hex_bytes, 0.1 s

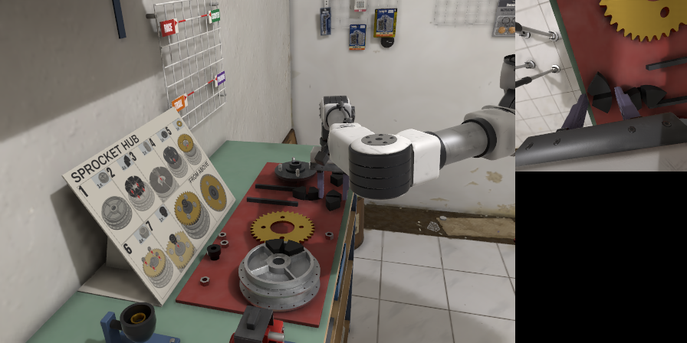R 168 517 957, 0 100 0, -96 0 27, 49. Base. Camera 558, -2 42 91, 100 5 0

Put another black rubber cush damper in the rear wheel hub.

80080180A8008008008CF800800800
